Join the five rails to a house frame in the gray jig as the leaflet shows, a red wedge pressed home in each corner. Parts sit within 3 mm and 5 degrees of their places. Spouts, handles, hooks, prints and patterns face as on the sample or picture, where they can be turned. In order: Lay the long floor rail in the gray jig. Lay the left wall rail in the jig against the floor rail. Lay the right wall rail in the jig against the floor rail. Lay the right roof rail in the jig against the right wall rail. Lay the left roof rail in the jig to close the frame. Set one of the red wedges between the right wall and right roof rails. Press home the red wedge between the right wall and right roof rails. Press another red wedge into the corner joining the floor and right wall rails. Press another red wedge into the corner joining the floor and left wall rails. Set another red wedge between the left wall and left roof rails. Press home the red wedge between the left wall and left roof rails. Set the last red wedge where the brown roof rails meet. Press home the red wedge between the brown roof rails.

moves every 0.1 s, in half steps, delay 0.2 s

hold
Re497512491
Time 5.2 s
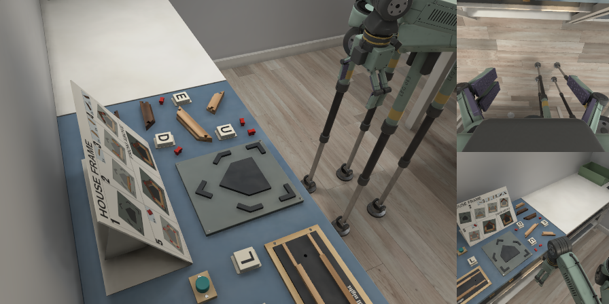C545 R592634441500600500458500591120e677599457

Re493534475
Re488548465
Re488538471
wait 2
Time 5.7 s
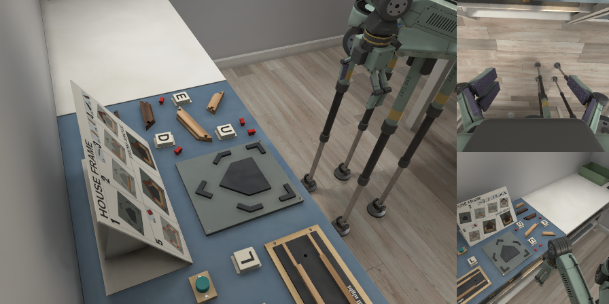C545 R592634441500600500458500591120e675607452

hold
B501499500
B506495500
B516488500
B527480500
B536473500
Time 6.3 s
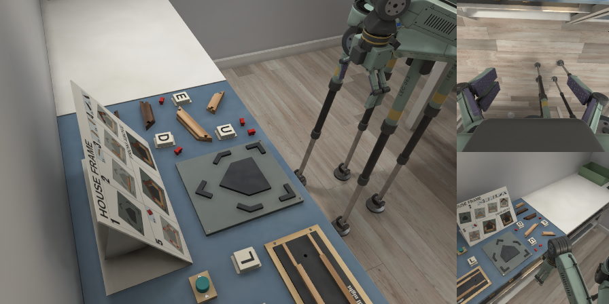C545 R589634442500600500457500591120e672607452

B543467499
B549463499
B553460500
B552460500
B550461500
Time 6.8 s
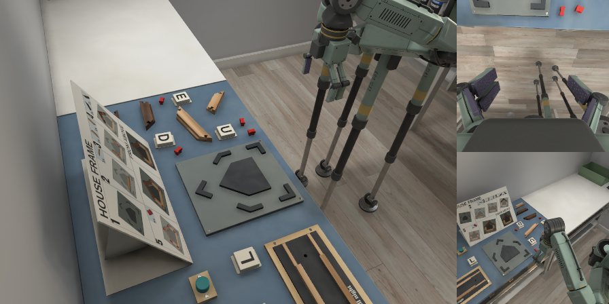C545 R560635448500600500458500591120e644607458

B545466499
B538471499
B529478500
B519486500
B508494500
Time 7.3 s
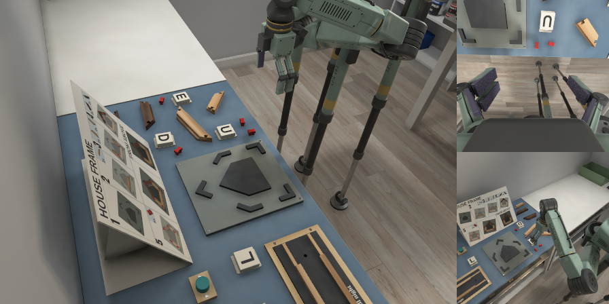C545 R531635454500600500458500591120e616607464

hold
hold
hold
hold
hold
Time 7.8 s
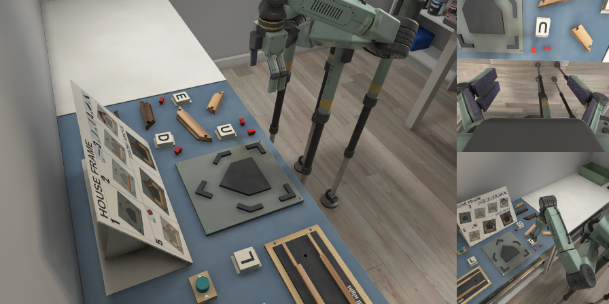C545 R531634455500600500458500591120e614607464

hold
R491502501500506500497e496494499
R480506502500514500489e489486496
R468510502500524500500e482474496
R459512504500532500487e475472492
R455514504500536500500e466484481
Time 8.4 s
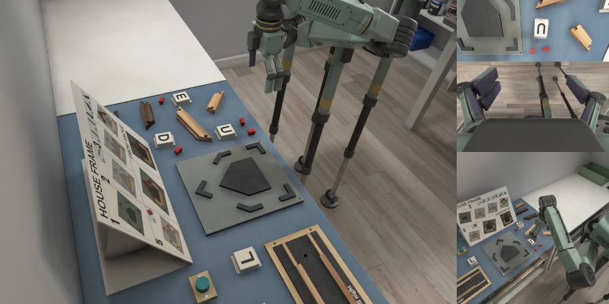C545 R527636455500600500466500594109e611604464

R452516506499536502487e461502471
R451516503499536502500
R450516505499538502487
R453516504500536500500
R452516506500536500488
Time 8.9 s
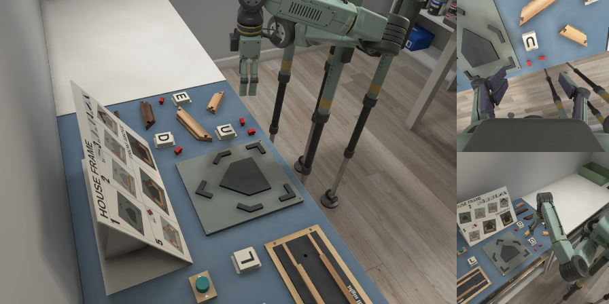C545 R515639456500600500496500600092e601604456

R452514506500536500500e452508472
R453516504500536500487e453508475
R453516504499538502500e453512477
R450516505499538502487e452512479
R450516505499536502500e456496486
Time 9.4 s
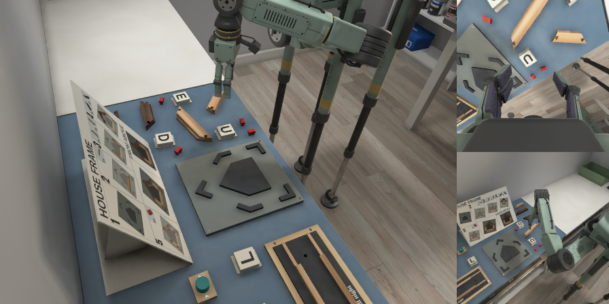C545 R503643457501600500529500596071e588607449

R450516505500538500488e458480493
R453520504500536500500e459490491
R453526504499536502487e454510486
R451536503499538502500
R452548506499536502490
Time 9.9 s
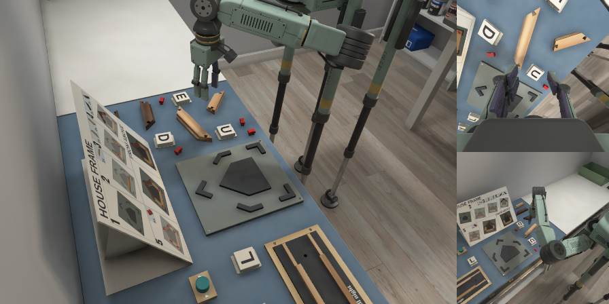C545 R490648458500600500559499580053e576606445

R458568506499532502500
R465582504500526500500e471544485
R481576500500516500500e484534491
R492556499
R500540500
